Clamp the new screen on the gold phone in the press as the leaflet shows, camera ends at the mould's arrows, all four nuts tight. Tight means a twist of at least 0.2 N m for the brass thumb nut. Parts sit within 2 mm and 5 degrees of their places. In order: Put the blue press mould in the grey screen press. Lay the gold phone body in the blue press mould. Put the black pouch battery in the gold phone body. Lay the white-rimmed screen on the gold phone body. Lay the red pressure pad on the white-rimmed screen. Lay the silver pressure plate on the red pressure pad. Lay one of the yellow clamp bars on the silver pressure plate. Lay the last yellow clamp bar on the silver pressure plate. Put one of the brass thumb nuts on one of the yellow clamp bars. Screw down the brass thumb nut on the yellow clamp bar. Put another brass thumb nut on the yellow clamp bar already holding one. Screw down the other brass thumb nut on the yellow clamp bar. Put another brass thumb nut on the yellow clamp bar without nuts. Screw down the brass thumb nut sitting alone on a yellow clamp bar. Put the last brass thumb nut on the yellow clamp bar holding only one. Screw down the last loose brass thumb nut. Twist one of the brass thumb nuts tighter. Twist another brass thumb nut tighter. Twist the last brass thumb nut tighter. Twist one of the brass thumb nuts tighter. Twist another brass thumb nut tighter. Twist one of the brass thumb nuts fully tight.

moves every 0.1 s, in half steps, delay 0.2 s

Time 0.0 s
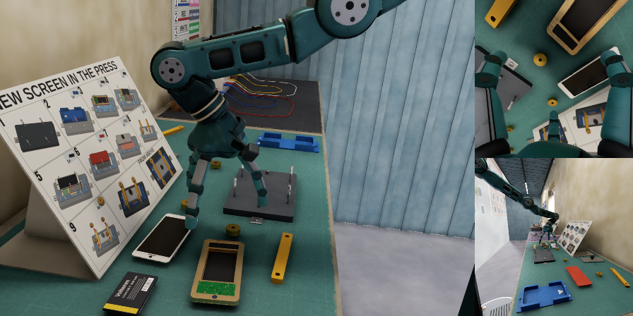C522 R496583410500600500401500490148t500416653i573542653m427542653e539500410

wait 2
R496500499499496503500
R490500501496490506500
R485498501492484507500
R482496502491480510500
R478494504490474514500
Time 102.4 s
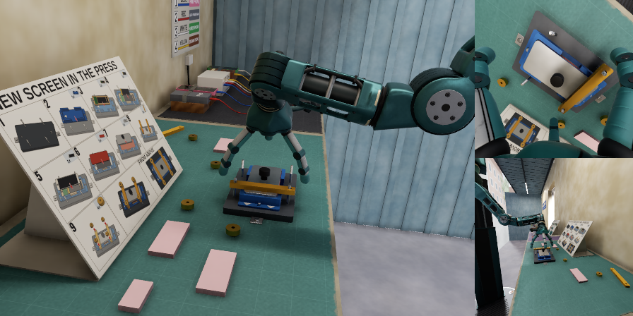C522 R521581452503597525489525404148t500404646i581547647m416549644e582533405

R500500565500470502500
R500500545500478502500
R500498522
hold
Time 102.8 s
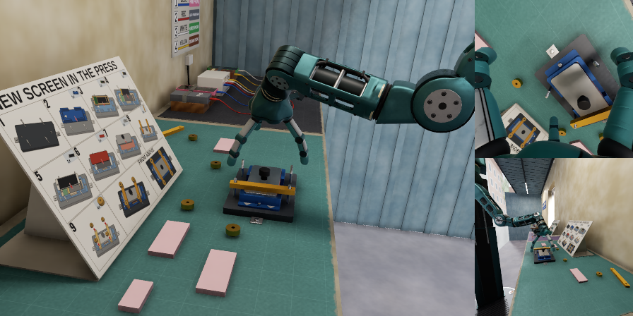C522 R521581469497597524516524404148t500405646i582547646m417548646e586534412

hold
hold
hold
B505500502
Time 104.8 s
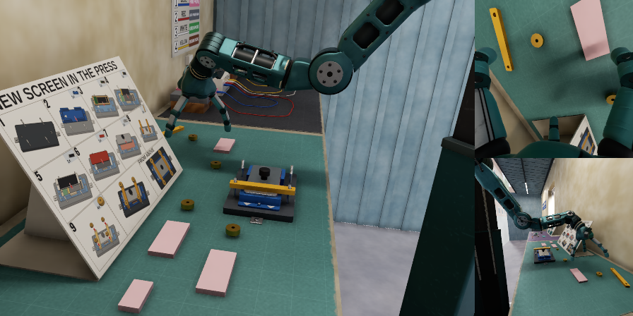C522 R473581516489597522543524413148t500405646i582547646m418548646e551534472

B542501518
R502498500 B534501515
B525501510
B516500506
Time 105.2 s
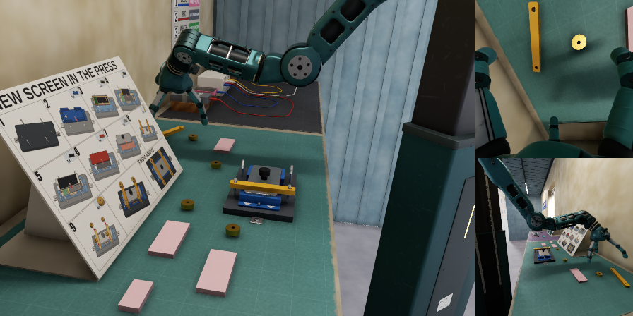C522 R457581526488597521549524416148t500405646i582547646m418548646e538534488

B507500503
B501500509
B499500520
B500500525
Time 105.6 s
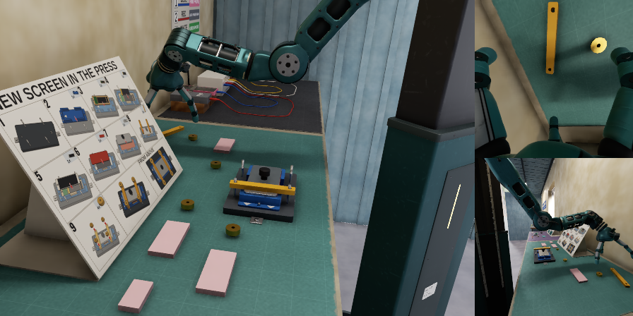C522 R452581530487597521551524417148t500405646i582547646m418548646e534534493

R498500498 B500500518
R498502502
hold
hold
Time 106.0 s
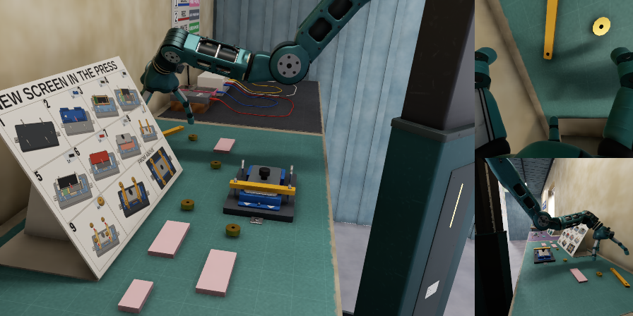C522 R450580522486597520555525420148t500405646i582547646m418548646e533534490

hold
hold
hold
R498504522500492500500
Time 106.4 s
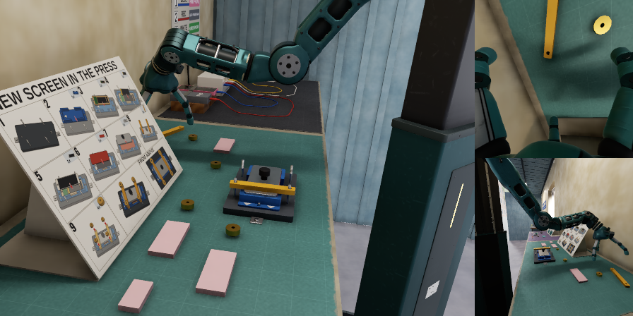C522 R449580522486597520555525420148t500405646i582547646m418548646e533534490

R495510548500480500500
R494516572500472500500
R493518590500466500500
R492518594500462500500
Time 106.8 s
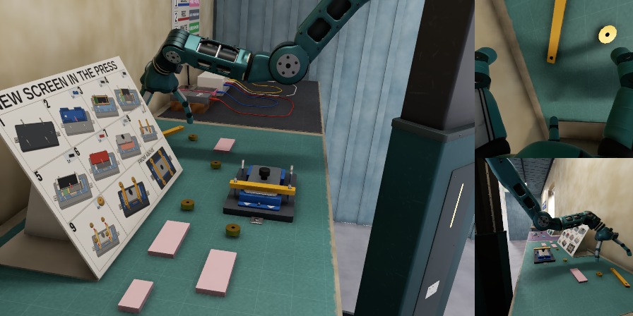C522 R449582526485597519561525424148t500405646i582547646m418548646e533534492

R492520586500464502500
R495522560500476502500
R497520536500486502500
R499514514
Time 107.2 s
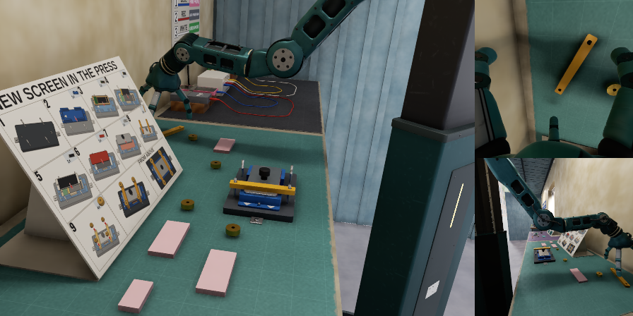C522 R447586546481597514579524443148t500405646i582547646m418548646e533532504

hold
R498500500t500497499
hold
R498502502
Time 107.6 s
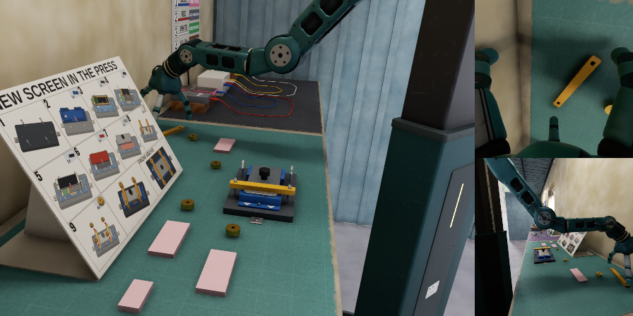C522 R447589550479597513582525448148t500407647i582547646m418548646e533531507

R495508503t500496499
R491516504500498498500t500496498
R491522504t500495498
R491524502t500493497
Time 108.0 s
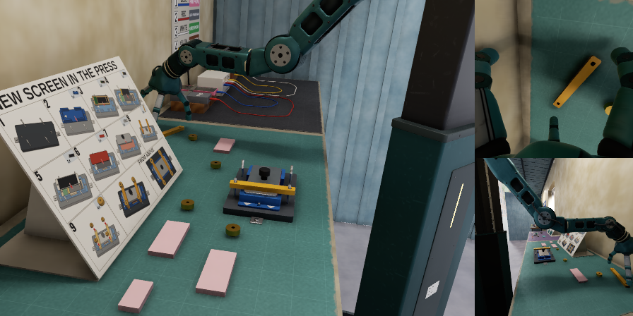C522 R446589551479597513582525448148t500408647i582547646m418548646e533531507

R491522502t500492496
R492516500
Rt500491495
R490506500t500490495
